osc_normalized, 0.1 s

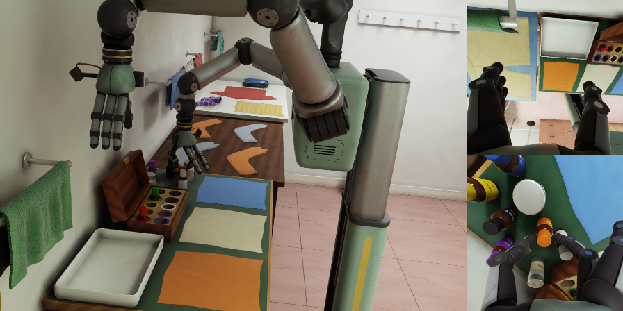R 511 -303 81, 1 1 -100, -88 47 -1, 29, tips 0 -25 144, 23 102 129, 0 22 146, -23 103 129. L 522 424 424, 0 0 -100, 0 -100 0, 126, tips 0 76 145, 23 -74 147, 0 -74 147, -23 -74 147. Base. Camera 208 1389 733, 6 -94 -33, -99 -9 8

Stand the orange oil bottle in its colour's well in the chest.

[0.000, 0.000, 0.000, 0.000, 0.000, 0.000, 0.65, 0.000, 0.007, 0.000, 0.000, 0.000, 0.000, 0.000, -0.008, 0.000, 0.000, 0.000, 0.000, 0.000, 0.000, 0.000, 0.000, 0.000, 0.000, -1.00, 0.000, 0.000, 0.000, 0.000, 0.000, 0.000, 0.000, 0.000, 0.000, 0.000, 0.000, 0.000, 0.000, 0.000, 0.000]
